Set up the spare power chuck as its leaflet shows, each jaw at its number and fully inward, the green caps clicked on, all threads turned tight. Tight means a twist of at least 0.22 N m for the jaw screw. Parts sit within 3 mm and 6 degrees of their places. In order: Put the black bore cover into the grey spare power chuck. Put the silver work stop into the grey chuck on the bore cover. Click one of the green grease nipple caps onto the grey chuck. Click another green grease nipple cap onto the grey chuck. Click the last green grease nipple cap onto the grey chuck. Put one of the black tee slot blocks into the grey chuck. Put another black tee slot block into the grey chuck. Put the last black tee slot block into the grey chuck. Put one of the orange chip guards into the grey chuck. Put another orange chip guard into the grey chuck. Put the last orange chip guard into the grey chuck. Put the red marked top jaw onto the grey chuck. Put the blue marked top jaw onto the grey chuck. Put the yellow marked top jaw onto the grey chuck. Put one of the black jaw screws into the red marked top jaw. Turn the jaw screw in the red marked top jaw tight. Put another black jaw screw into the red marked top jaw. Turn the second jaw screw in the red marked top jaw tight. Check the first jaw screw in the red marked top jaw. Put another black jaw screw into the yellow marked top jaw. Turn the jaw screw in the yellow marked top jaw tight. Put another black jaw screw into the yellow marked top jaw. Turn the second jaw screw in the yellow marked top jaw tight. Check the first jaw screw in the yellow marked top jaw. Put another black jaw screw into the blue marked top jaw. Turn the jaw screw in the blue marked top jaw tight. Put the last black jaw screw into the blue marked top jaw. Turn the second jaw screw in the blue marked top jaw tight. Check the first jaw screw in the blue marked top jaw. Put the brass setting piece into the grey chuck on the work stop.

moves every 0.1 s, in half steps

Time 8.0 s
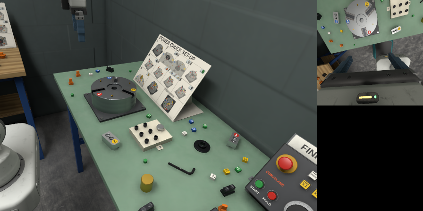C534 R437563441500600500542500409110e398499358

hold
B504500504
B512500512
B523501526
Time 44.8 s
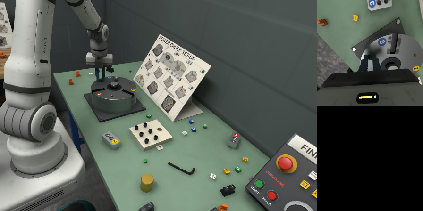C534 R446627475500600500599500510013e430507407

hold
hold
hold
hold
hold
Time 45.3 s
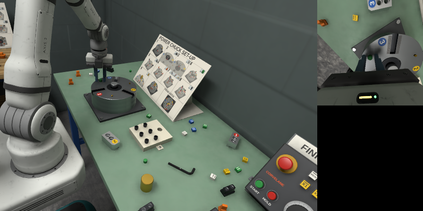C534 R446627475500600500599500510025e430507407

R500472500
R502450507500500500504
R515460540500504500500
R527486579500508500500
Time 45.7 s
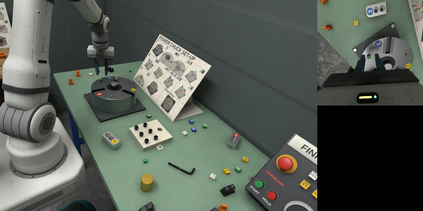C534 R448619481500600501600500508029e430507406

R535508604500512500500
R537516608503514500500
R539520606504516498500
R537522608504516498500
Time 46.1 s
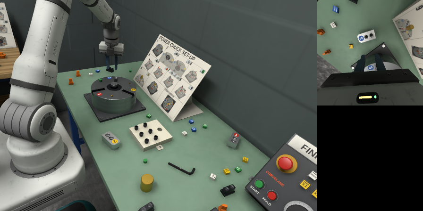C534 R456623504501600501600499498029e435516423

R537520608506516499500
R537520608506516499500
R537520608504518501500
R539520609504518501500
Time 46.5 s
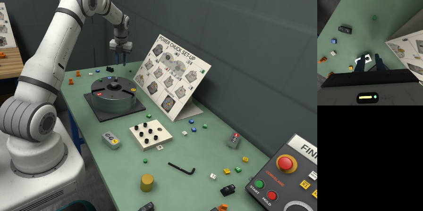C534 R465627528501600504599500485029e440532440

R539520609504516498500
R536522607504514498500
R530536595504512501500
R526550577504510501500
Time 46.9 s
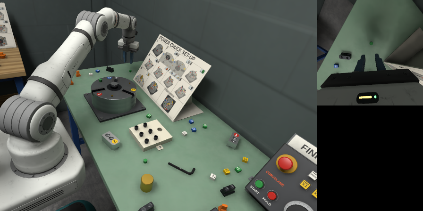C534 R472634549501600506597500475029e445557456

R517554544
R506548518501502498500
R502526504501502498500
hold
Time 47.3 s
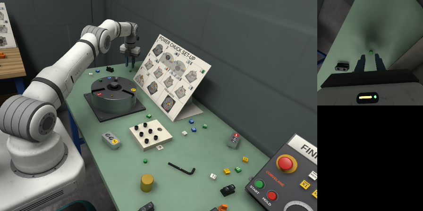C534 R474642553502600506596500473029e447571461

hold
hold
hold
hold
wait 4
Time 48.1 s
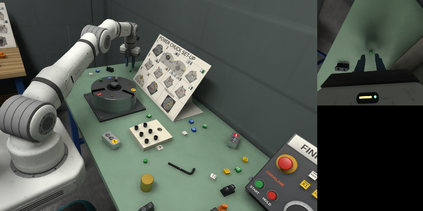C534 R474642553502600506596500473029e447571461

R503518502
R505534504
R506540502
R503532500
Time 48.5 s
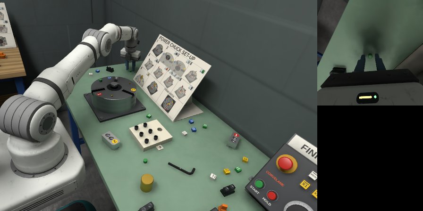C534 R475649554502600506596500473029e448575462

R500516500
hold
R500500500
hold
R500500500502500501471
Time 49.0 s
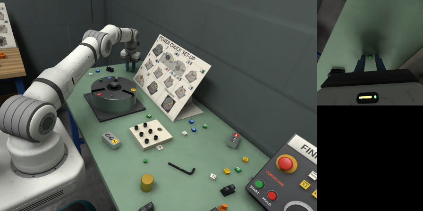C534 R475650554502600506596500473029e448576462

hold
hold
hold
hold
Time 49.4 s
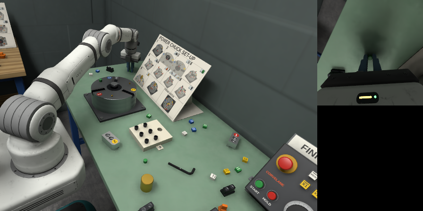C534 R475650554501600507596501473013e448575462

hold
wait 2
R500474497
R500448490
R504436462
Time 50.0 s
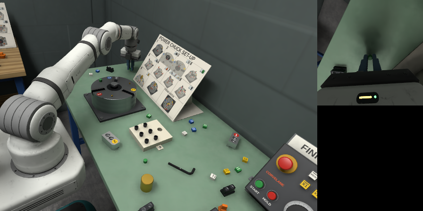C534 R475645553501600507596501473013e448571461

R506442431
R508448409
R508458399
R509468395
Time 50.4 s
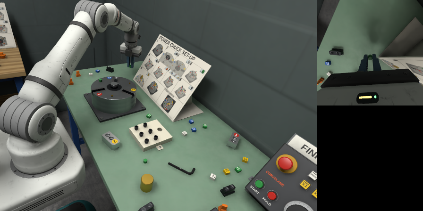C534 R476634535502600508596501473013e447544448

R508468392
R507466394
R509466395
R509468395
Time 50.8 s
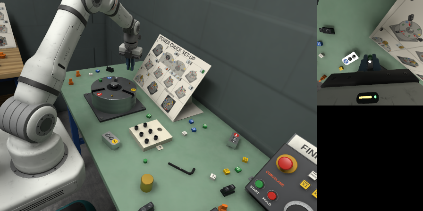C534 R478626512502600508596501473013e446525431

R510468393
R510466393498500499500
R510468396
R508474402
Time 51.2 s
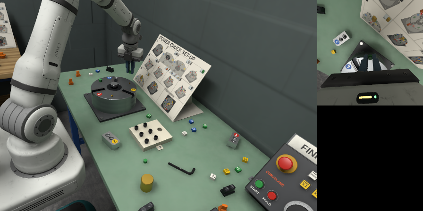C534 R480619489502600508596500473013e443513414

R508484412
R506508444
R502528478
R500526497
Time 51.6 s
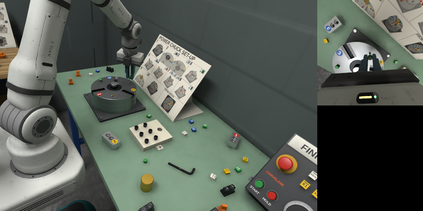C534 R481620476502600507596500473013e442509406

hold
hold
hold
hold
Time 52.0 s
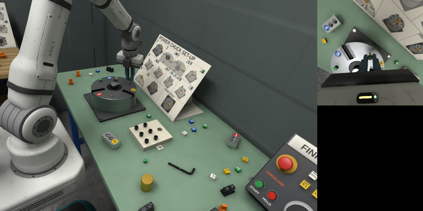C534 R481622476502600507596500473013e442509406

hold
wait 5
R500502500
R500506503
R500508503
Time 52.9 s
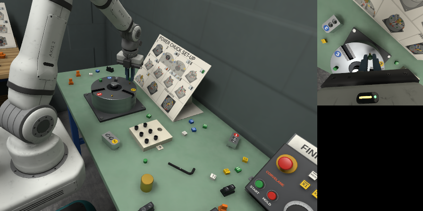C534 R481622477502600507596500473013e443509407

R499510502
R498510499
R500510500
R500508500
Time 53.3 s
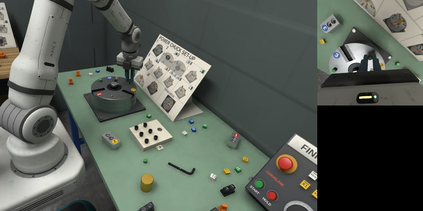C534 R480624477502600507596500473013e443510408

R500508500
R500510500
R500510500
R500510500
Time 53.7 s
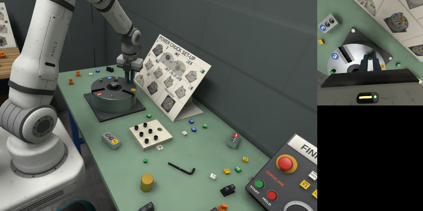C534 R481627477502600507596500473013e444511409

R500510500
R500514500
R500518500
R500520500
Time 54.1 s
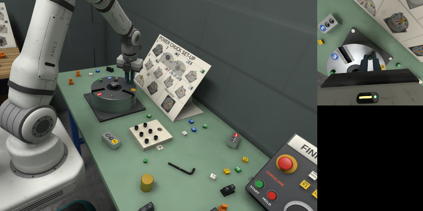C534 R481627477502600508596500473013e444511409

hold
R500518500
hold
hold
R502502501500500500500
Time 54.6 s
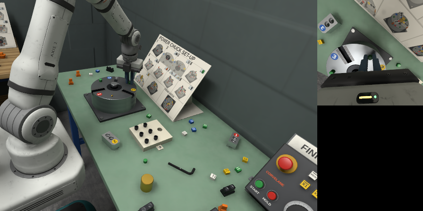C534 R481627477502600508596500473013e444511409

hold
hold
hold
R500500500500500500500
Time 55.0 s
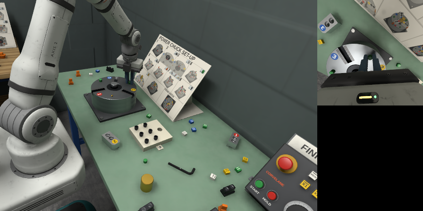C534 R481627477502600508596500473013e444511409

hold
hold
hold
R500500500500500500512
hold
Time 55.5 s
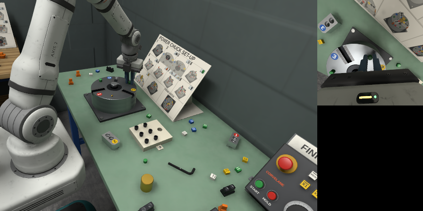C534 R481627477502600508596500473019e444511409

hold
hold
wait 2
R500484500497500500500
R502466494497502500504
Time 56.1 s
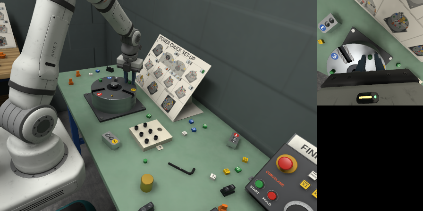C534 R481626477502600507596500473025e444510409

R507454468500510500500
R517456437502518501500
R523478412499526502500
R528504400498530503500
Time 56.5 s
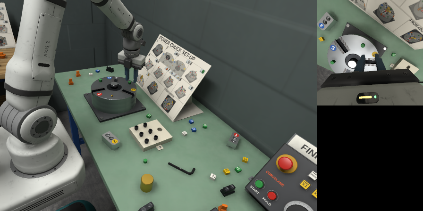C534 R484618465502600506592501461029e441506398

R530516394498532503500
R530518391498536503500
R528516393498538503500
R530518394496540502500
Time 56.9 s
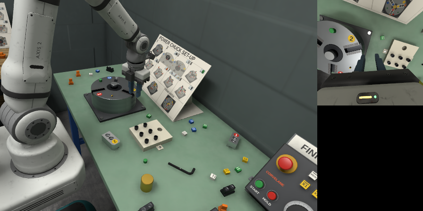C534 R490622441501600505579503438029e440503388

R531516392497542500500
R530516391497542500500
R530516391496540502500
R531518392496540502500
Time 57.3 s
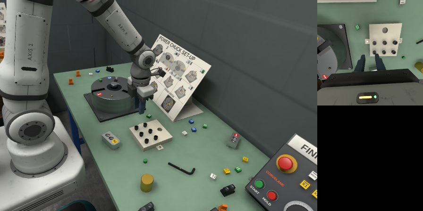C534 R496625418500600503556503417029e440502380

R531518392497540500500
R530516391497538500500
R530516391497534500500
R530520394497532500500
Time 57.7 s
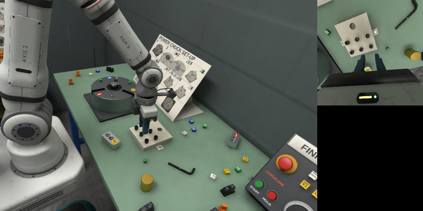C534 R502629395500600502530502405029e442502375

R527534407496528499500
R522548426496522499500
R515552458497514500500
R505546484497508500500
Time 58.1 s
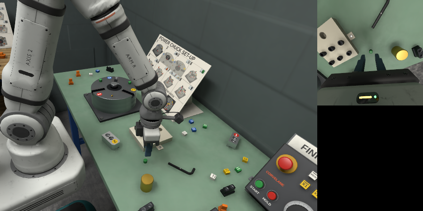C534 R506638379500600501514501401029e452504372

R500528497
hold
hold
hold
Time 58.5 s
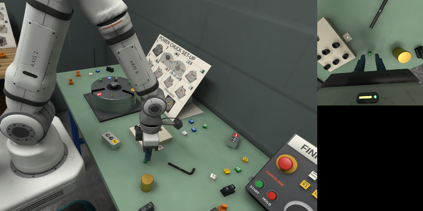C534 R506641379500600500512500401029e455505373

hold
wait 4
R497518500
R496536502
R496540502
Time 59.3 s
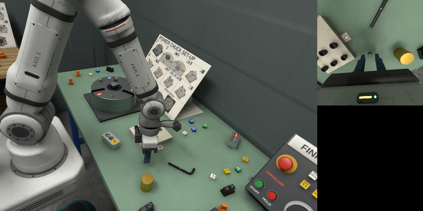C534 R506645379500600500512500401029e459507373

R500532500
R498518499
R500506500
hold
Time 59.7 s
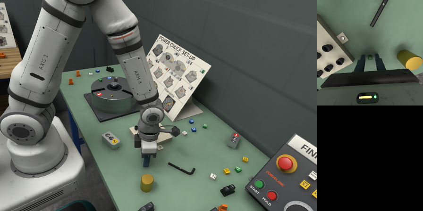C534 R506650379500600500512500401029e463509374

hold
R500500500502500501471
hold
R500500500500500500500
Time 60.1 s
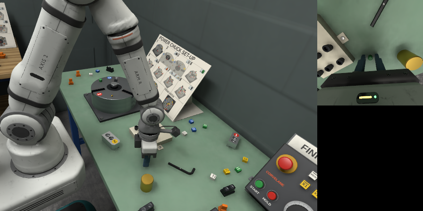C534 R506650379500600500512500401023e464509374

hold
hold
hold
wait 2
R499474502
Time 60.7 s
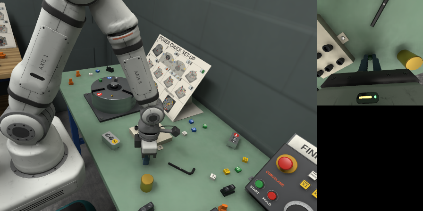C534 R506650379500600500512500401013e463509374

R494448508
R478438531
R463442560
R453452580
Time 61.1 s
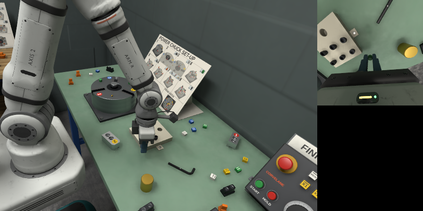C534 R502638386500600500512500401013e449503375

R444462588
R444466591
R443468592
R443468592
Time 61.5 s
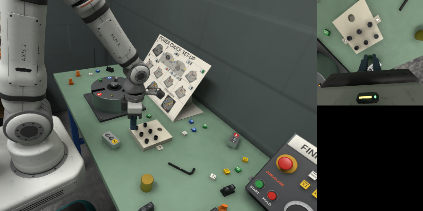C534 R490630405500600499512499401013e437501377

R443466592
R443466592
R443468592
R443468592
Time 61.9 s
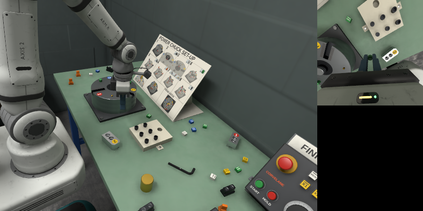C534 R477623425501600499512499401013e430500377

R444468591
R447472588
R453484580
R469510552
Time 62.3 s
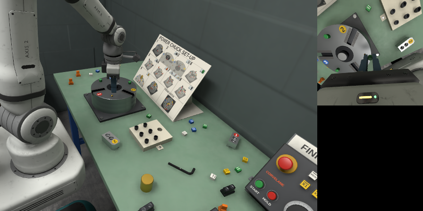C534 R466617443501600499512499401013e429500381

R487530523
R498526506
hold
hold
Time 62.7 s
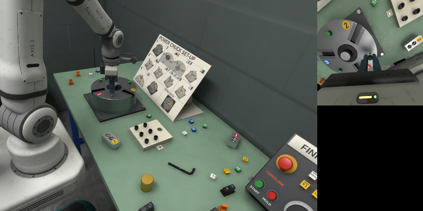C534 R465622446500600500513500401013e431501386

hold
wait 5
R500502500
R500506500
R500508500
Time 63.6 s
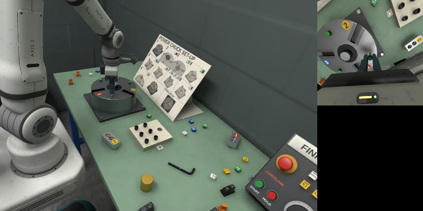C534 R465622446500600500512500401013e431501386

R500510500
R500510500
R500510500
R500510500
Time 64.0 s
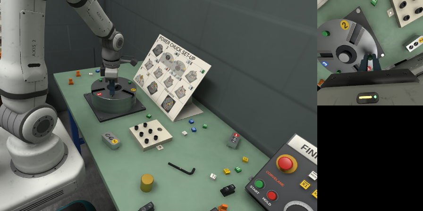C534 R465624446500600500512500401013e432502388

R500510500
R500510500
R500510500
R500510500
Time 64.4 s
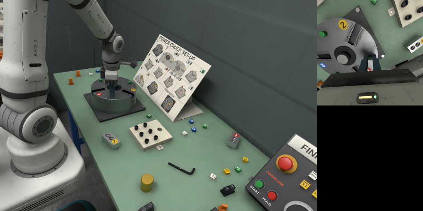C534 R465627446500600500512500401013e433502389

R500510500
R500514500
R500518500
R500518500
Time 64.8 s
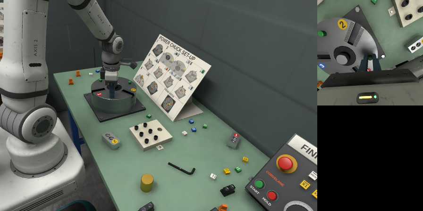C534 R465627446500600500512500401013e433502390

R502500501
hold
hold
hold
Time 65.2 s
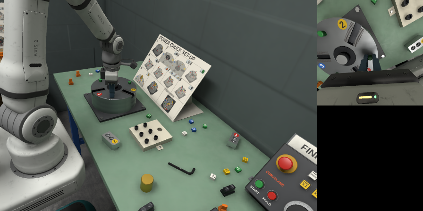C534 R465627446500600500512500401013e433502390

hold
hold
R500500500500500500512
hold
hold
